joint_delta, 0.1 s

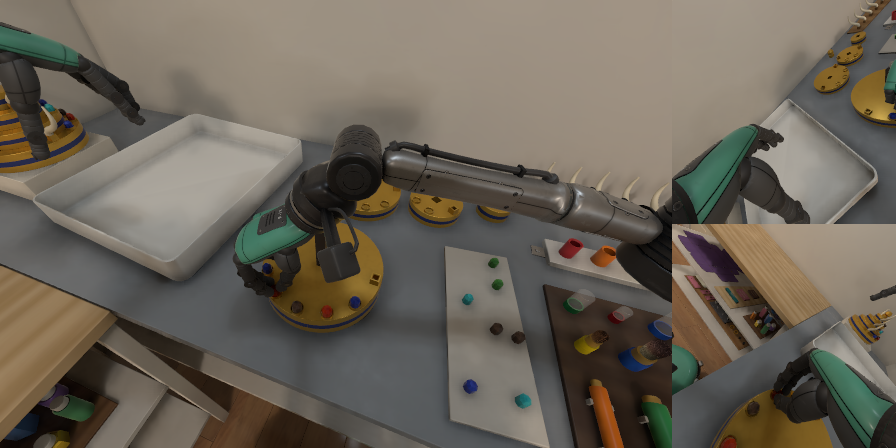R joints 91 32 -79 114 87 -61 -10, 415 67 63, 0 0 -100, 3 100 0, 2, tips 15 39 124, 23 55 125, 7 56 125, -10 41 64, -21 39 58. L joints 124 71 -90 96 106 -72 -12, 562 303 224, 0 0 -100, -79 61 0, 96, tips 15 12 123, 21 -106 124, 4 -106 125, -13 -107 122, -28 -104 102. Torso joints 147. Base. Head -3 31. Camera 200 -5 405, 70 -4 -72, -5 -100 1

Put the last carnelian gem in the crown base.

R509500508502510489504501t500499500i500501500m500501500r500500502l500500500 L501500500500500499500500 B500500500
